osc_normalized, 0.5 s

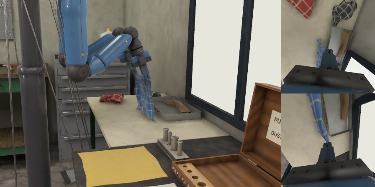R 418 -102 1027, 38 0 -92, 92 1 38, 2. L 417 142 1019, 38 0 -92, 92 0 38, 2. Base. Camera -31 -1522 1289, 27 93 -23, 96 -28 1

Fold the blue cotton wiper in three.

[-0.339, -0.002, -0.208, 0.002, 0.078, 0.001, 1.00, -0.336, -0.007, -0.205, 0.010, 0.063, -0.012, 1.00, 0.000, 0.000, 0.000]
